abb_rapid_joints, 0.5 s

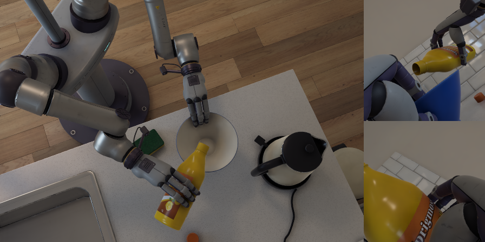R joints -7 25 97 22 -35 -43, 704 -287 1113, 78 -12 -61, 61 0 79, 91, tips 18 -4 137, 27 104 139, 5 103 138, -16 103 134. L joints -21 40 109 -33 -49 0, 633 -76 1036, 56 -58 -60, -37 47 -80, 0, tips 17 -37 137, 23 -54 138, 5 -53 135, -12 -53 134. Camera 756 -375 2246, -13 22 -97, 86 51 0
T_ROB_R: MoveAbsJ [-7.3,24.9,96.9,22.4,-35.4,-43.3], vmax, fine, tool0;
T_ROB_R: g_MoveTo 91.2;
T_ROB_R: Set_thumb [17.9,-4.0,137.2];
T_ROB_R: Set_index [27.3,104.1,139.0];
T_ROB_R: Set_middle [5.5,103.4,137.7];
T_ROB_R: Set_ring [-16.4,102.8,133.6];
T_ROB_L: MoveAbsJ [-21.2,40.4,109.2,-32.9,-48.8,0.1], vmax, fine, tool0;
T_ROB_L: g_MoveTo 0.0;
T_ROB_L: Set_thumb [17.0,-37.3,136.5];
T_ROB_L: Set_index [22.6,-53.9,137.7];
T_ROB_L: Set_middle [5.5,-53.2,135.1];
T_ROB_L: Set_ring [-12.0,-53.3,133.7];

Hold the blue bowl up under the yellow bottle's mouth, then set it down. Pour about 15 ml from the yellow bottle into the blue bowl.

T_ROB_R: MoveAbsJ [-7.5,24.8,96.7,22.6,-35.3,-44.5], vmax, fine, tool0;
T_ROB_R: g_MoveTo 76.6;
T_ROB_R: Set_thumb [18.0,31.0,137.3];
T_ROB_R: Set_index [26.4,88.5,140.2];
T_ROB_R: Set_middle [5.5,94.7,137.0];
T_ROB_R: Set_ring [-16.5,98.1,133.8];
T_ROB_L: MoveAbsJ [-21.1,40.4,109.4,-32.8,-49.6,-0.2], vmax, fine, tool0;
T_ROB_L: Set_thumb [20.0,-67.7,123.5];
T_ROB_L: Set_index [21.6,-39.8,131.7];
T_ROB_L: Set_middle [5.5,-50.4,133.3];
T_ROB_L: Set_ring [-12.0,-48.6,131.4];
